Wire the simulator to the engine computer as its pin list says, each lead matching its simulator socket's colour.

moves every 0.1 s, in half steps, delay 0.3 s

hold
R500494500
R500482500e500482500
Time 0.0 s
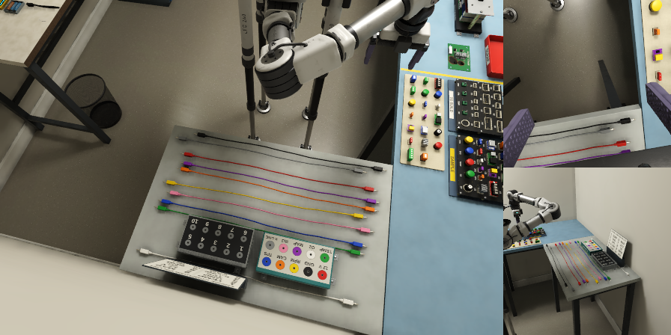C566 R591673405500600500598500480110e513633365

R500470500e500468500
R500468500e500466500
R500480500e500478500
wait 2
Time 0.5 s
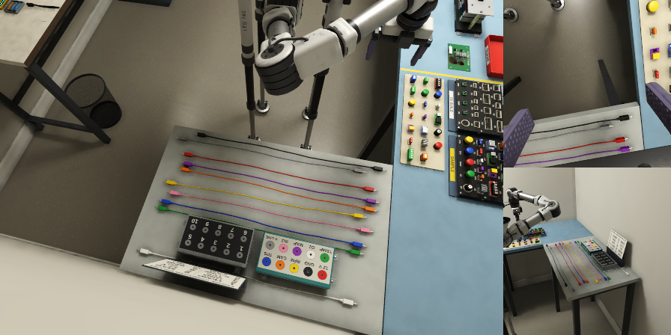C566 R591668405500600500598500480110e513629365

hold
hold
B501500501
B509499511
B522499527
B535498543
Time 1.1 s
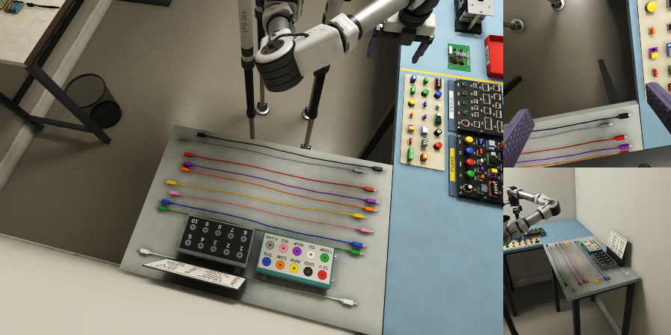C566 R591667405500600500598500480110e513627365

B539498548
B534498542
B521499525
hold
hold
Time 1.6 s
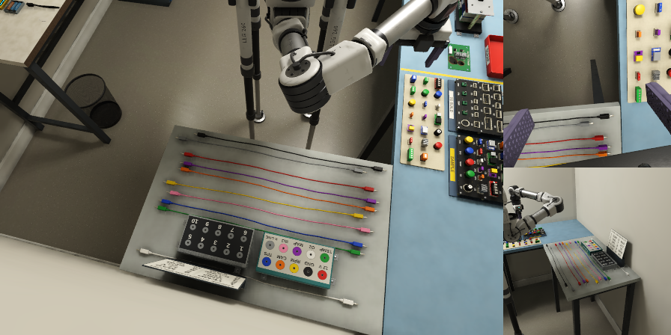C566 R600667398500600500600500492110e525627352

hold
hold
hold
hold
hold
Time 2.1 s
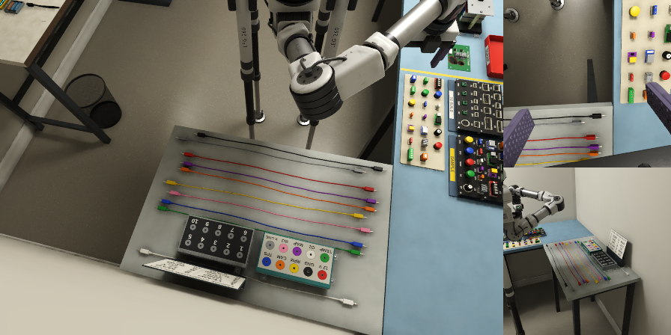C566 R602667398500600500600500495110e531627347

R495506485503506496493
R489512465505514493473
R482520437508526489500
R476528416512534485460
R470536401513540482460
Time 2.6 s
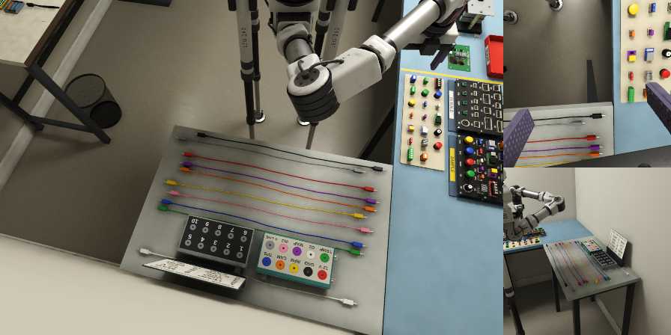C566 R602668396502600501600498492110e529627346

R467538395514544479460
R468536393514546479460
R468536393514546479460
R468538393514544479460
R468540393514544479460
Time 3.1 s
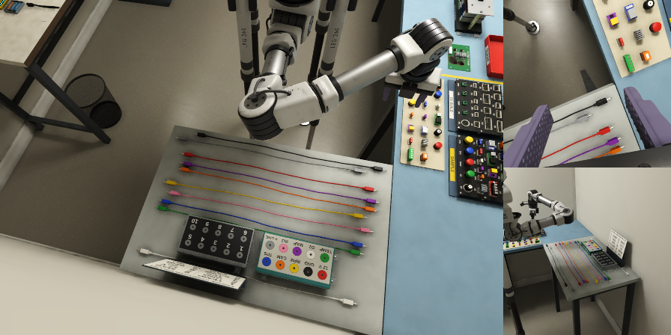C566 R595676372519598509590486458070e503642345

R469544395514546479460
R470550396514548479500
R469554399514548479500e456578538
R469556399514546479500e463578539
R469558399516548478500e470568538
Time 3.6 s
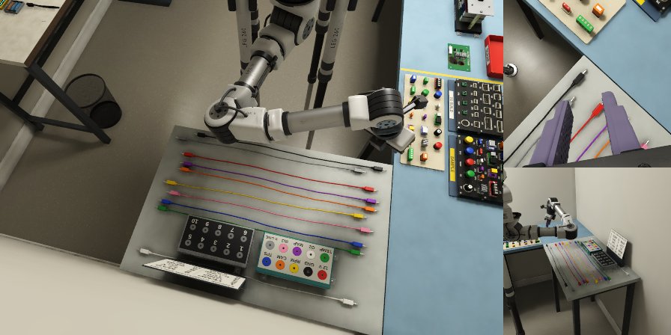C566 R586686344542590510561480423023e480661353

R469558399516548478500e477562534
R469556404514546479500e487560531
R472556409512542480500
R476558420510538484500
R479560432509532487500
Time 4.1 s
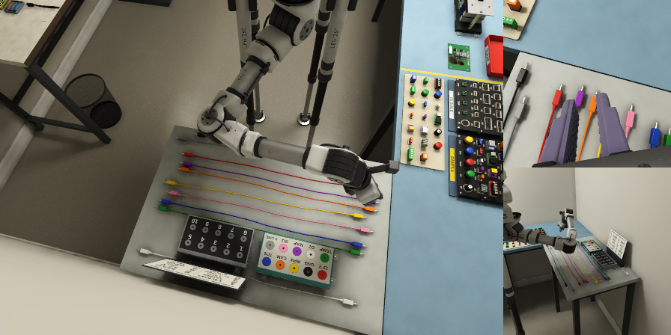C566 R578701317561579500518485403019e471680363

R483560444508526489500
R484560450506522490500
R484558454507520492500
R486554458505520493500
R491540469504514494500
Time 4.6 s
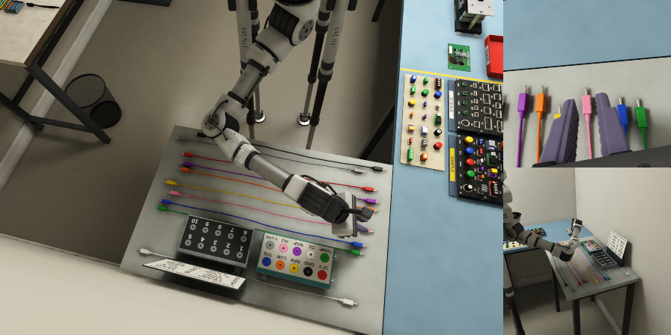C566 R572718296570570486485495401019e472695370

R492526479503510496500
hold
R499502498
R500500500
hold
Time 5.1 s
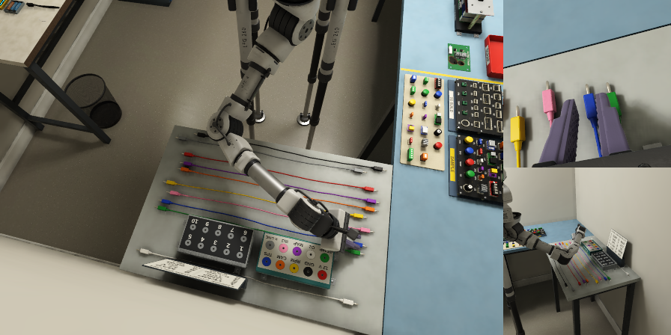C566 R569727289572567481474500403019e474700371

hold
R493506504500498500500
R486514507499494498500
R480520510500492500500
R480522510500494500500
R488524506500496500500
R498522501
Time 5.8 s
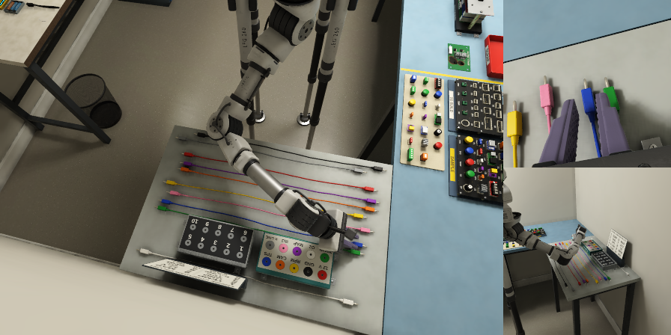C566 R567729289572567482476500403019e473701372

R507514496
R513506495
R526504494
R532506493
R535506494
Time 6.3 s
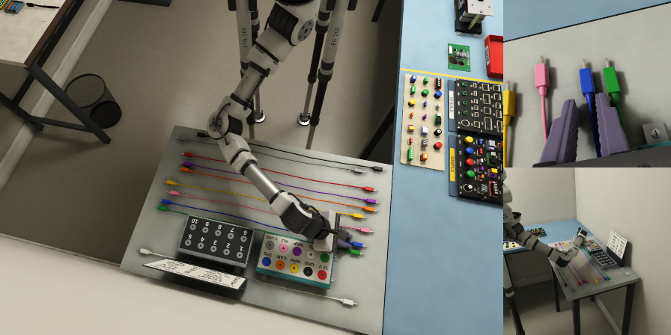C566 R565733290573567484479500402019e473703374

R531508495
R523514497
R514518497
R511520499
hold
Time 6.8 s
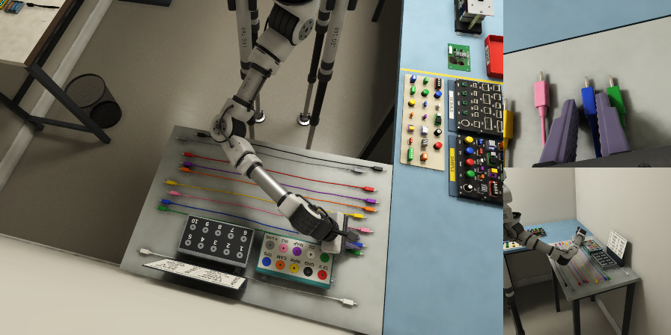C566 R571733289572567483478499402019e476702371

hold
R511512499
R511506499503500501481
hold
hold
hold
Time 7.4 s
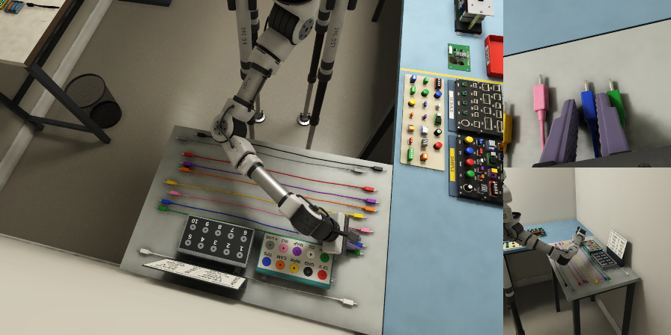C566 R571733289572567484478499402019e477702370

hold
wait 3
R498498501500498504500
R493488499500496509500
R482470496498494519500
R470454493497492526500
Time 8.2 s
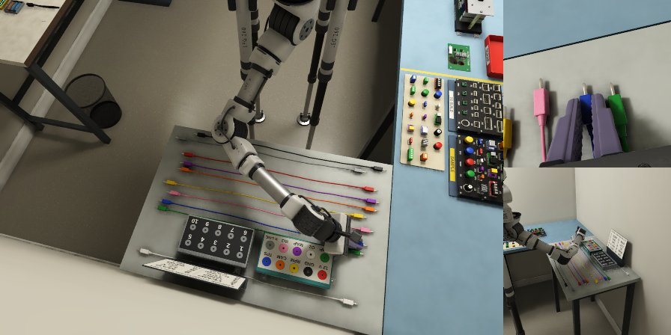C566 R572733289572567484478500402011e477702370

R453450492497490535500
R438456489497488542500
R426460486495486547500
R420462484495484552500e500416473
R419462485496484554500
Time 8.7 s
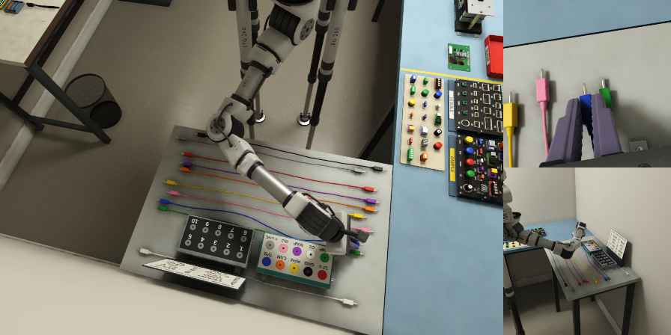C566 R566726288559580487485495401011e475689364

R417464486496486554500
R417470486495486552500
R417480486497484551500
R419494485497484551500
R419506487495486552500
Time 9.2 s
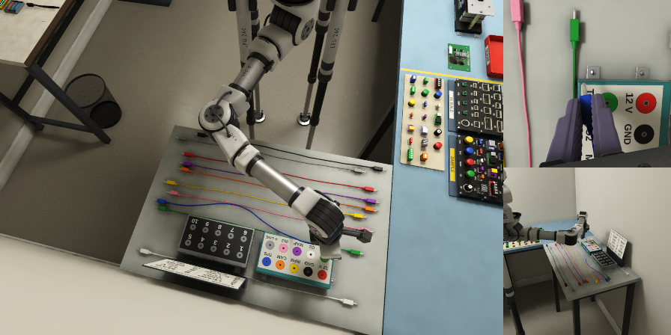C566 R546716284519598488503488401011e475667357

R422510488495484552500
R424508487495484552500
R425508484495486552500
R429508484495486547500
R438508484496488540500
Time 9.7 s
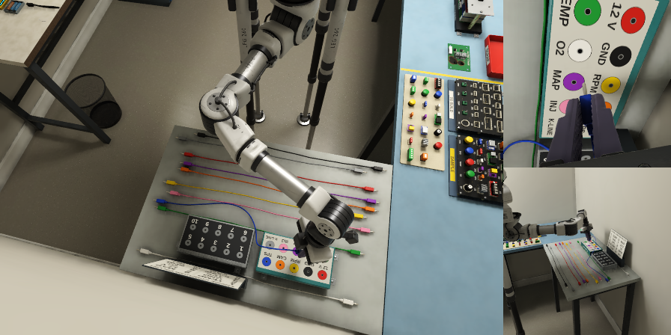C566 R524715281475595484523490403011e477653355

R448510486498490532500
R462508488497494521500
R478506491499496512500
R491502496500498504500e498506501
R497500499499500503500
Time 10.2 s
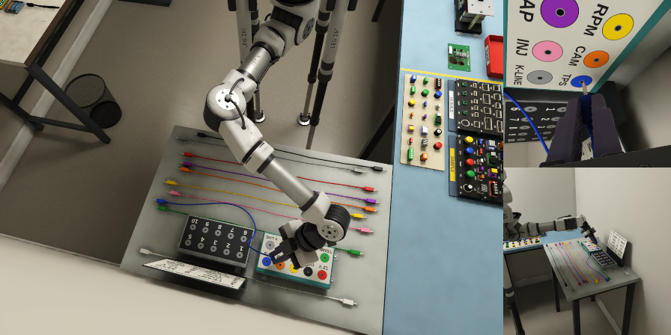C566 R507717277442578476536498407011e481648353

hold
hold
R501506502
R500514504
R500516504
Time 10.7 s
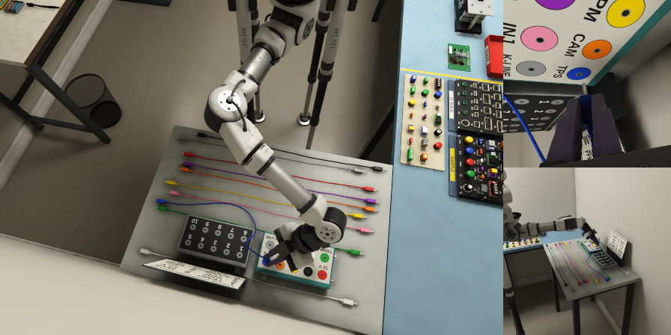C566 R504718276438574475538500407011e481649353

R499514503
R498512501
R500510500
hold
hold
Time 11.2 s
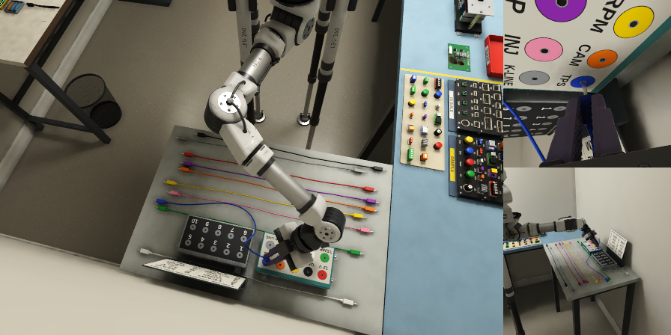C566 R503721277438574475538500407011e481651353

hold
R500512500
R500522500
R502530499
R502534499
R500528500
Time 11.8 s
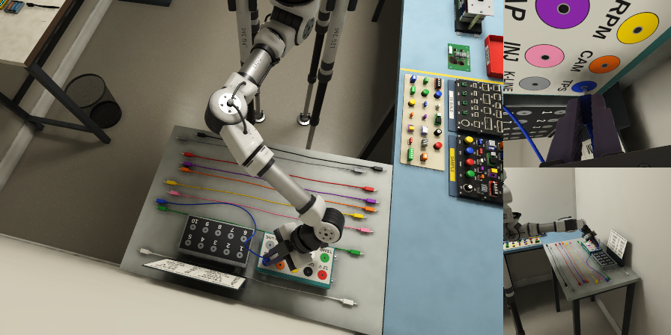C566 R503722277437574475537500407011e481651353

R500524500
R500512500
R500500500
R500498500
hold
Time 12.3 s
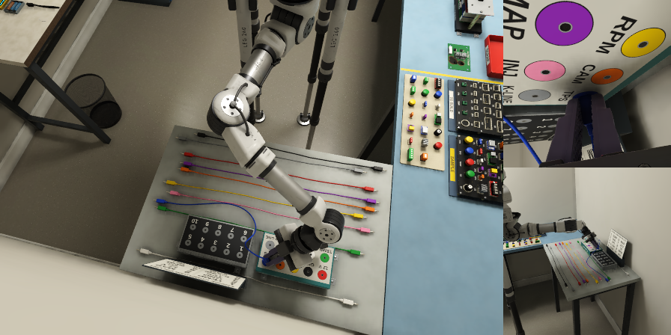C566 R503725276436573474537500407011e482653352

hold
R502498499500500500510
R502498499500500500508
hold
hold
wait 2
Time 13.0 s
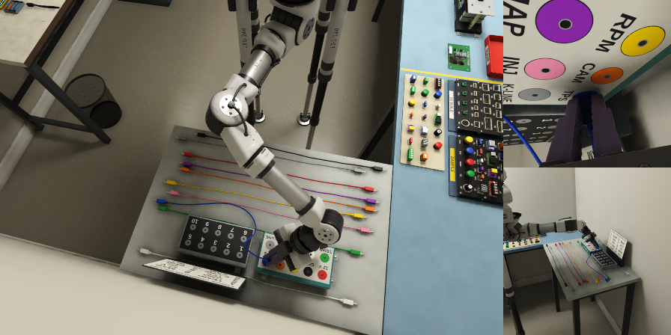C566 R503725276438574475538500407011e482652352

R501496502
R506488504
R516478510501500497500
R530470519501502493500
R545472536503506483500
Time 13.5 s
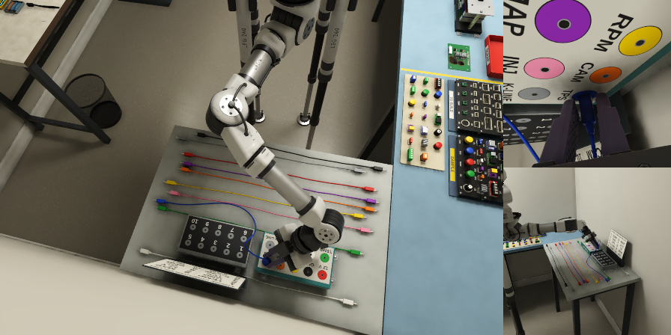C566 R504724276438574475538500407019e482652352

R560480553503508470500e472500516
R573488569503512458500e462514522
R580494578504514451500e454522528
R585498585504516446500e453532531
R586498586506516445500e454544530
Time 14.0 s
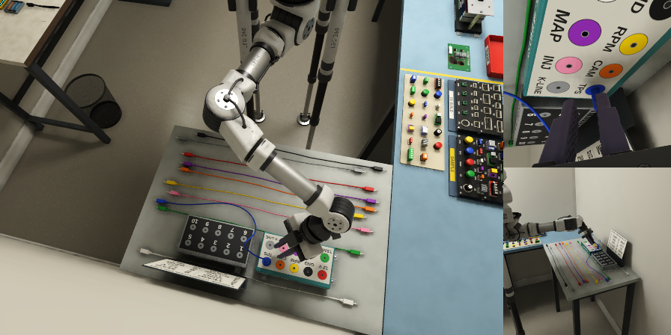C566 R515717286450584478533495406019e477650355

R587498584506516445500
R583500581506516445500
R581506580506516445500
R577508578505516444500
R575510574505516444500
